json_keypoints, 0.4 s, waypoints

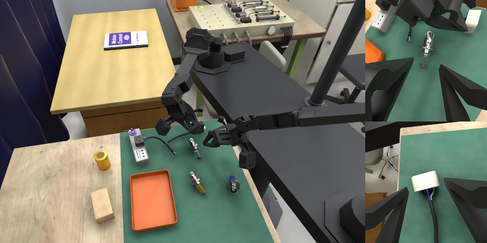R 345 -38 29, -52 0 -85, -2 100 1, 52. L 362 85 75, 46 -46 -76, -89 -15 -44, 38. Camera 654 539 716, -28 -65 -71, -92 39 0
{"right": {"points": [407.2, -37.8, 131.7, 345.6, -74.3, 29.0, 344.0, -2.3, 29.5]}, "left": {"points": [307.0, 139.9, 166.0, 336.2, 80.5, 61.8, 387.6, 89.2, 87.4]}}

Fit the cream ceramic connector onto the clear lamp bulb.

{"right": {"points": [405.5, -38.3, 122.4, 343.8, -74.8, 19.7, 342.5, -2.9, 20.2]}, "left": {"points": [307.0, 139.7, 166.1, 336.1, 80.4, 61.8, 387.7, 89.3, 87.4]}}
